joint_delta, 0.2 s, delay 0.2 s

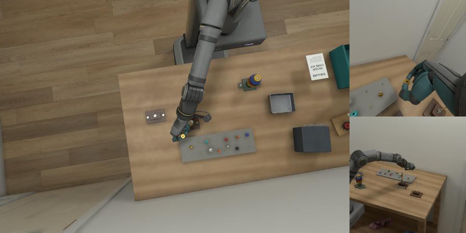R joints 51 29 24 89 -28 20 59, 571 -289 135, 41 20 -89, 47 -88 2, 5, tips 15 26 90, 15 51 92, 5 37 56. Torso joints 525. Base. Camera 579 -324 1011, -11 2 -99, 16 99 0

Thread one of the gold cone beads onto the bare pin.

R861567795482617570118496t500502500i501497498m500500500 B500500500
